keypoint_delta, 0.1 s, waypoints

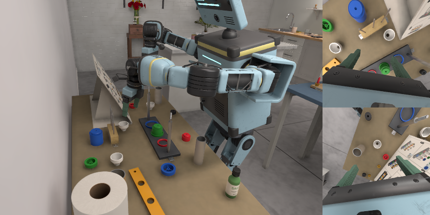R -50 362 1234, 0 100 0, -46 0 -89, 110. L -121 458 890, -15 99 8, 40 -1 92, 88. Base. Camera 1513, 2 45 89, 100 -4 0

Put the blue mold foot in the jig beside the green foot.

R500499500500500499501500499 L440477480481497505483496504 B499500500
